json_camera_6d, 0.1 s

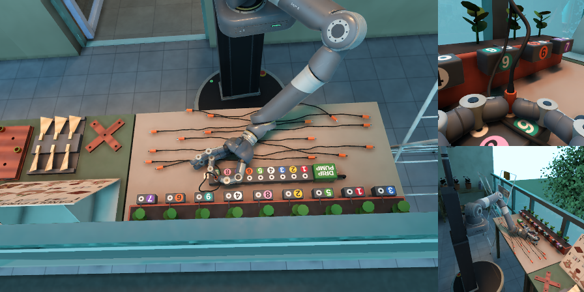R -10 115 1013, -63 75 -19, -76 -56 32, 3, tips 0 -15 158, 30 94 176, 0 11 161, -30 95 177. Base. Camera 1009, -7 -41 -91
{"arm": {"position": [-0.010, 0.115, 1.013], "rotation": [-0.137, -0.348, -0.928, -0.764, -0.559, 0.322], "gripper": 0.003, "thumb": [0.000, -0.015, 0.158], "index": [0.030, 0.094, 0.176], "middle": [0.000, 0.011, 0.161], "ring": [-0.030, 0.095, 0.177]}, "base": [0.000, 0.000, 0.000]}

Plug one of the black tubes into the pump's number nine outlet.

{"arm": {"position": [-0.008, 0.118, 1.024], "rotation": [-0.131, -0.339, -0.932, -0.767, -0.561, 0.312], "gripper": 0.000, "thumb": [0.000, 0.002, 0.147], "index": [0.030, 0.093, 0.176], "middle": [0.000, -0.017, 0.141], "ring": [-0.030, 0.095, 0.177]}, "base": [0.000, 0.000, 0.000]}
